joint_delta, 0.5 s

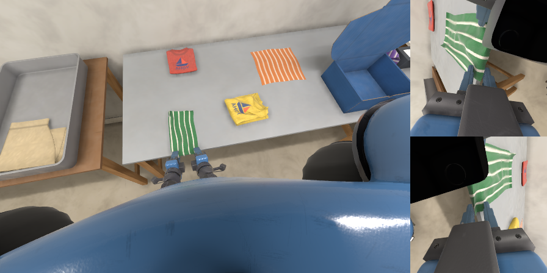R joints -61 -25 110 -49 -58 -11, 348 -25 810, 79 11 -60, 61 -6 79, 25. L joints -51 -32 114 -45 -49 -19, 348 78 813, 78 -10 -61, -62 -5 -78, 24. Torso joints 692. Base. Camera 88 -12 1594, 39 -8 -92, -20 -98 0

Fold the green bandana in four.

R500500499500501501492 L500500500500500499494 B500500500
